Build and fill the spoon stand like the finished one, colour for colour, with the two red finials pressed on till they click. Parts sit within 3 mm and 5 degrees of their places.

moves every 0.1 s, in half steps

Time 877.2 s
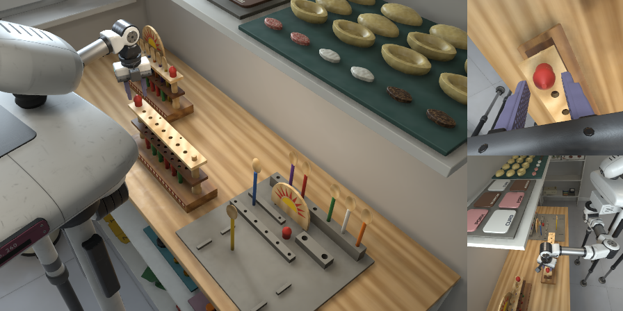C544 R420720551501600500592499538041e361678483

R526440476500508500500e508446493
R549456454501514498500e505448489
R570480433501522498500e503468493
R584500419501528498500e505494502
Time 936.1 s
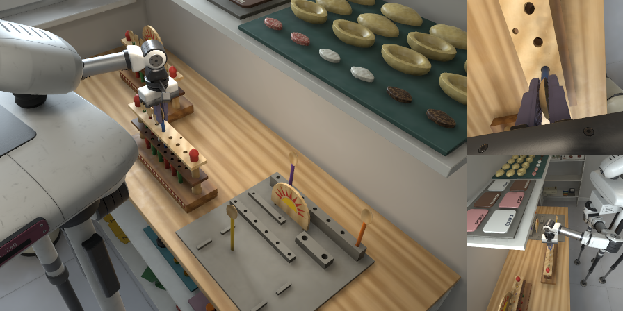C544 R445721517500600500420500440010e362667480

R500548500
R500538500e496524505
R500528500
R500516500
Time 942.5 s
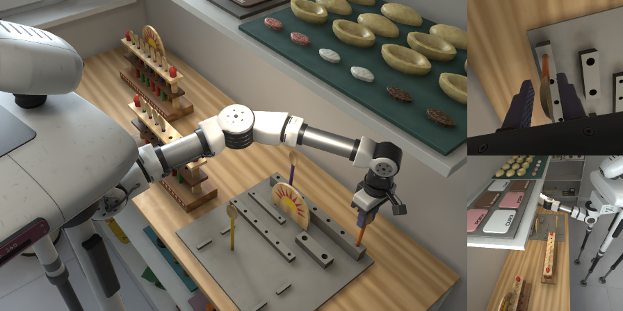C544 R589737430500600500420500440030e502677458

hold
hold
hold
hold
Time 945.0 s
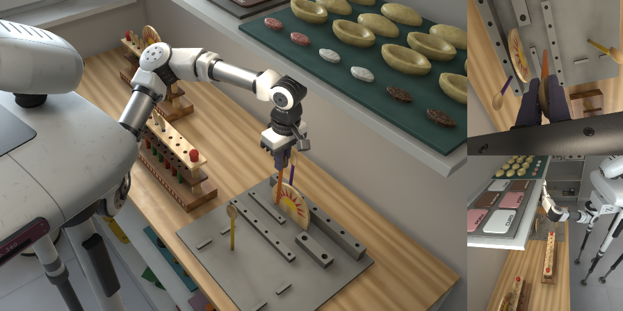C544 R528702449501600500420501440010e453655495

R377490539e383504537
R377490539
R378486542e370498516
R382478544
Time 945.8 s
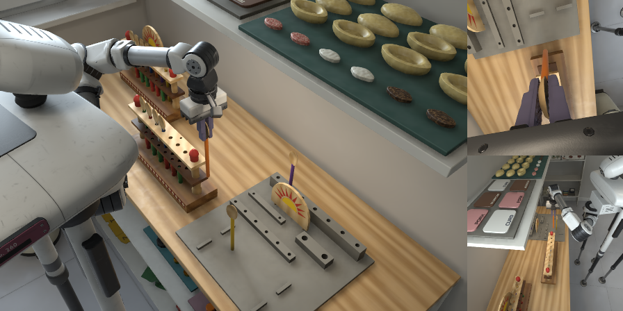C544 R479692467501600500420501440010e400658498

R393466562e370496448
R402478577e379500442
R416490594e404512450
R434500609e427506457
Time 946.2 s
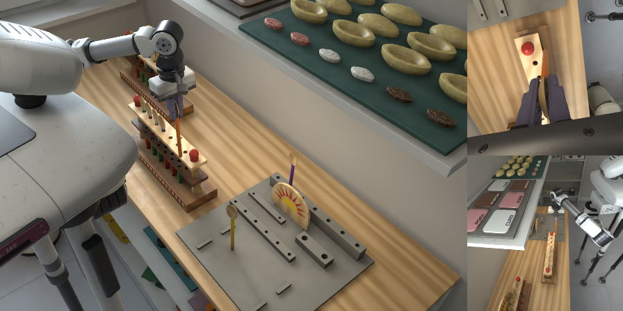C544 R460688484500600499420500440010e376659487

R449506613e455510473
R462510606e474500480
R472514593e483494484
R480514570e491496491
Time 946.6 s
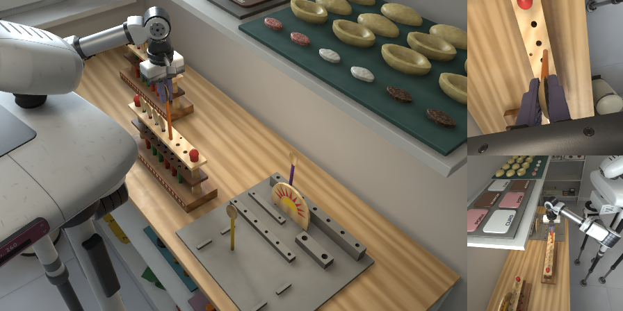C544 R452690504500600499420500440010e369659482

R487512549
R495510526
R500504511
hold
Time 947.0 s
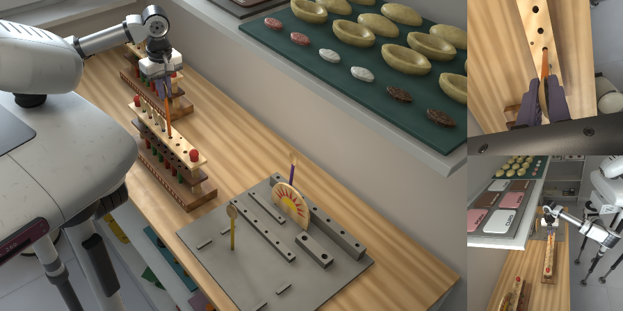C544 R451692509500600500420500440010e368660482

hold
R501504498
R501508498500498500500
R501512498
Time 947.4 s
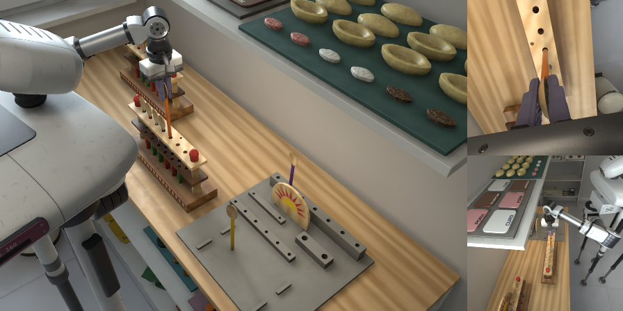C544 R451693509500600500421500439010e368660482

R501516498
R500526500
R500536500
R500546500
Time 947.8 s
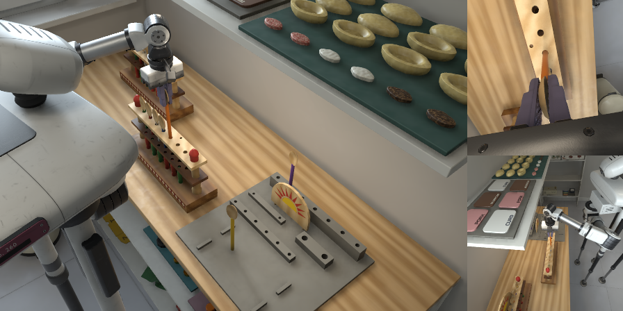C544 R451699509500600500421500439010e367662483

R500552500
R500550500
R500546500
R500536500
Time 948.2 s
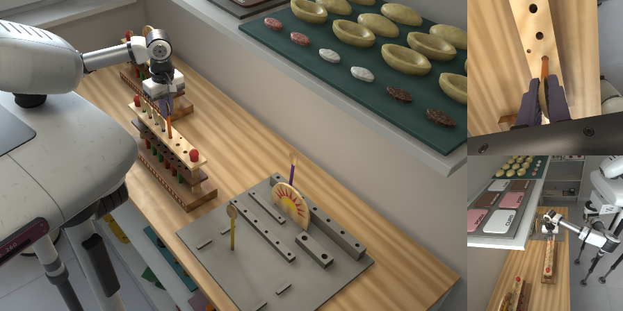C544 R451709509500600500421500439010e366667483

R500528500
R500528500
R500534500
R500544500e494528504
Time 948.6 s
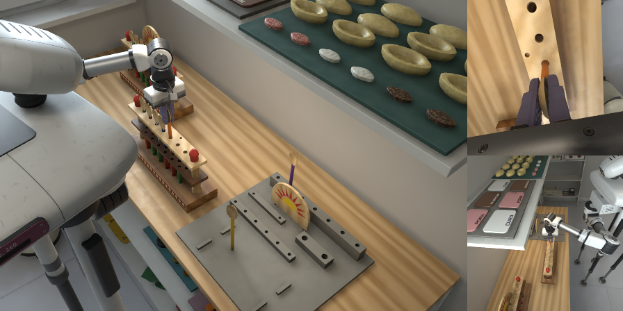C544 R451716509500600500421500439010e365670484

R500552500
R500552500
R500546500
R501538498
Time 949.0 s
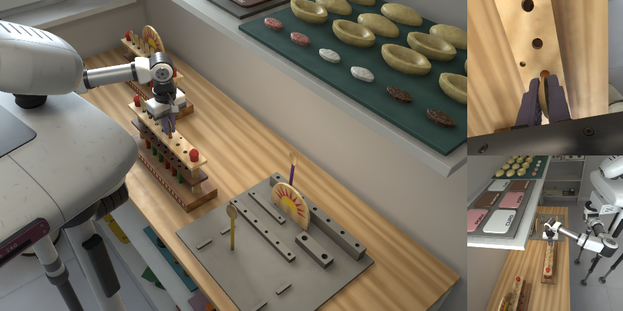C544 R451726509500600500421500439010e364675484

R500528500
R500516500
hold
hold
hold
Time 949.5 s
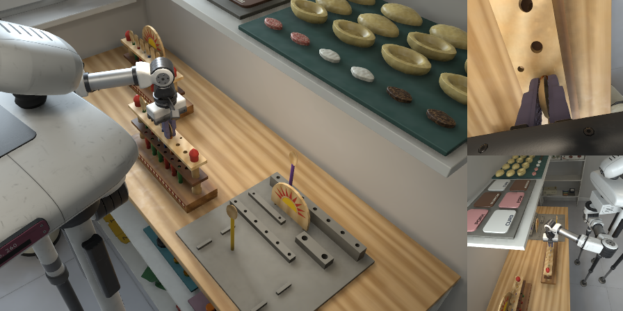C544 R451729509500600500421500439010e364677485

R500502500500500500513
hold
hold
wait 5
R500500500
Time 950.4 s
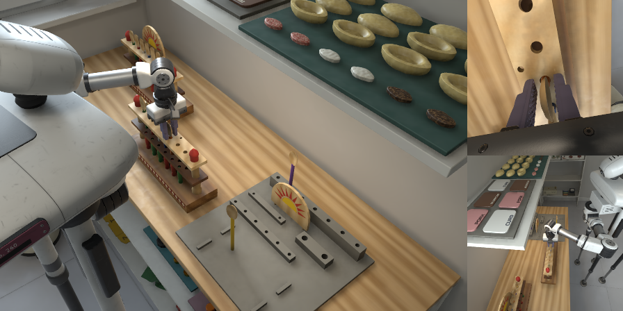C544 R451729509500600500421500439023e364677485

hold
R500488500
R500470500
R500450500
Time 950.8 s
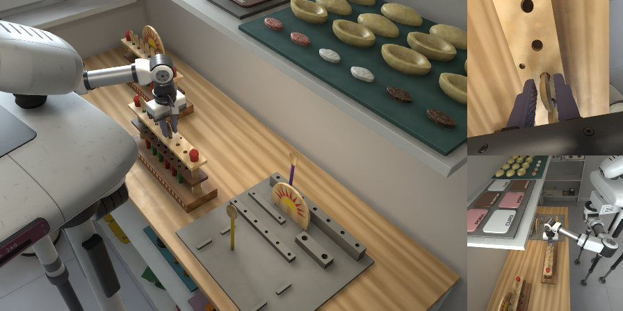C544 R451725509500600500421500439023e364676484

R499438502
R504434500
R510436498
R530444492500500500507
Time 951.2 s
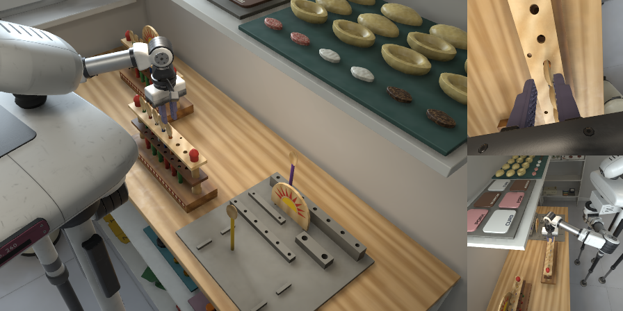C544 R452712508500600500421500439023e365669484

R557458486e549474528
R584476478500502500500
R604494474
R614504470500502500500
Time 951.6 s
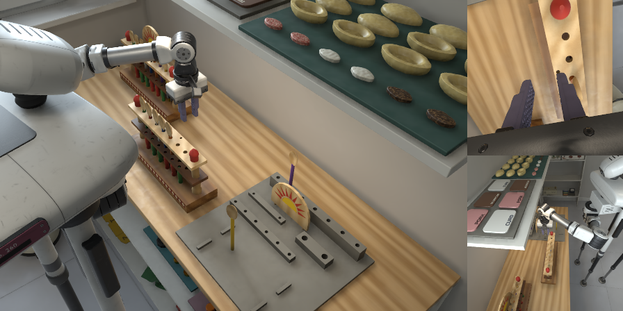C544 R471707504500600500420500440030e379663491

R617510469
R616514471501504498500
R616514471e609496531
R616514471e613500526
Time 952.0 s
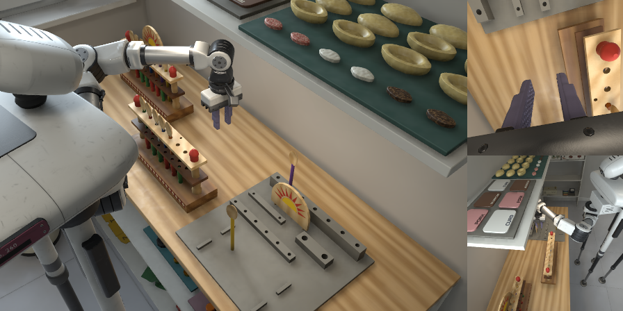C544 R495710498500600500419500441030e402660500

R616514471500502500500
R614516470500504500500
R614516470
R613516472501502498500
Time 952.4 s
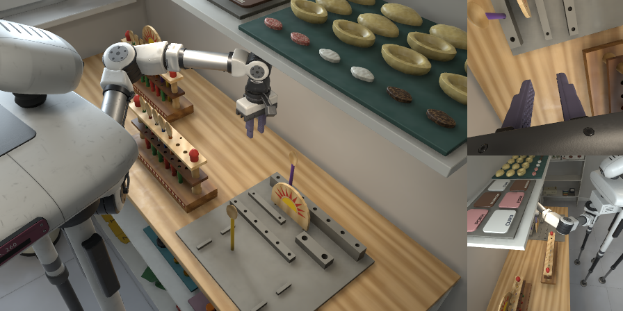C544 R519713492500600500418500443030e427660502

R613516472501502498500
R605520475
R591522477501502498500
R571520483
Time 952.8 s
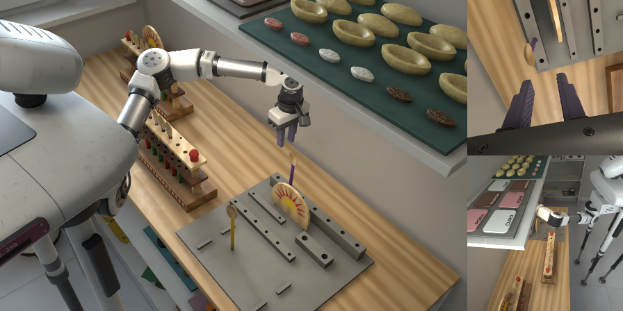C544 R540717487500600500417500444030e449662499

R551518488
R529514493
R512508499
R502500501
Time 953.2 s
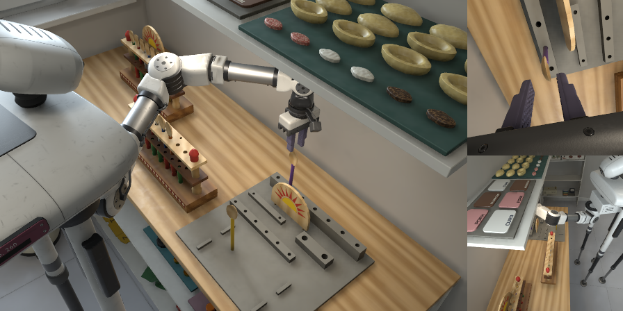C544 R546720485500600500417501444030e456664497

hold
hold
hold
R500516500497494501500
R501536498497488501500e502520505
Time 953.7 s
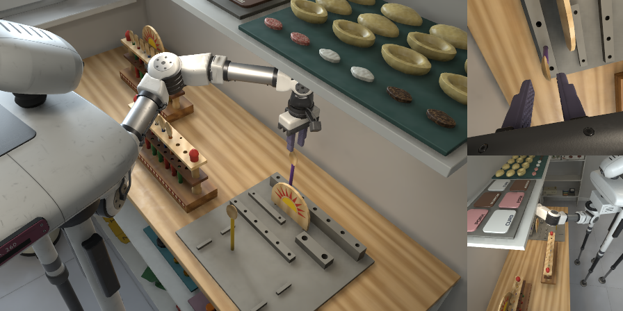C544 R546720485500600500418500443030e456664497

R501556498e503530508
R501566498500496500500e502534510
R500560500
R500546500
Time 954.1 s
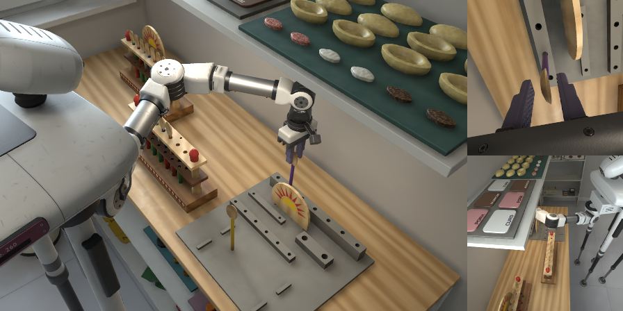C544 R546733485500600499421500439030e456671499

R500530500
R500516500
R500506500
hold
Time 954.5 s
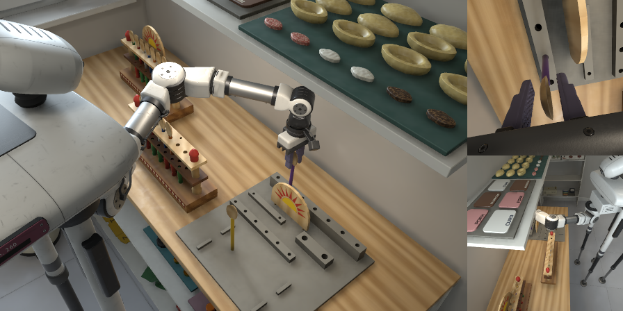C544 R546737485500600499421500439030e456673499

hold
R500500500500500500471
hold
hold
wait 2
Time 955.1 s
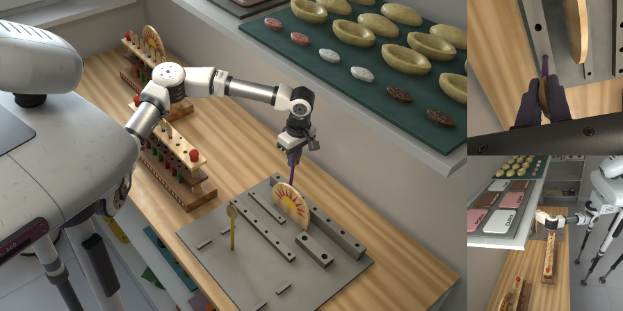C544 R546737485500600499421500439010e456673499

hold
hold
hold
R500480500
R500460500
